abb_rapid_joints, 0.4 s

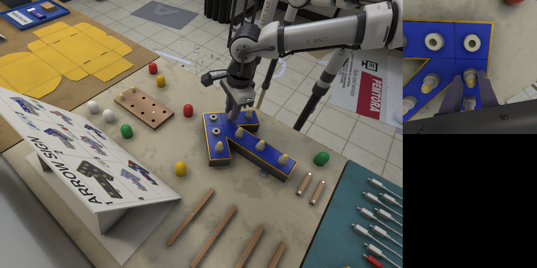R joints -66 106 104 137 89 69 -40, 566 3 66, 0 0 -100, -48 -88 0, 24. Torso joints 646. Base. Camera 977 205 548, -48 -36 -80, -64 77 4
MoveAbsJ [-66.2,106.0,103.7,137.2,88.7,69.0,-40.1], vmax, fine, tool0;
g_MoveTo 24.5;
Set_torso [646.0];
Set_base [0.0,0.0,0.0];

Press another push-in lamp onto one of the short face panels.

MoveAbsJ [-63.8,108.9,96.9,136.0,81.2,71.7,-40.8], vmax, fine, tool0;
Set_base [-0.1,0.0,0.0];
